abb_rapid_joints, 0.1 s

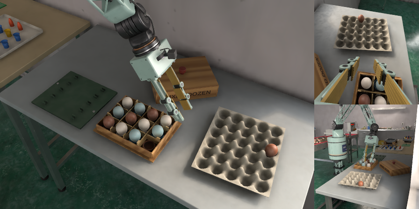R joints 29 53 92 -62 33 -66, 778 -600 111, 0 -55 -83, -100 -2 0, 50. Torso joints 230. Base. Camera 129 -903 876, 59 36 -72, 53 -85 1
MoveAbsJ [28.9,53.3,91.9,-62.5,33.0,-66.5], vmax, fine, tool0;
g_MoveTo 50.4;
Set_torso [229.7];
Set_base [0.0,0.0,0.0];

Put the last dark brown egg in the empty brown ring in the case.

MoveAbsJ [31.9,55.3,86.3,-60.2,32.4,-73.1], vmax, fine, tool0;
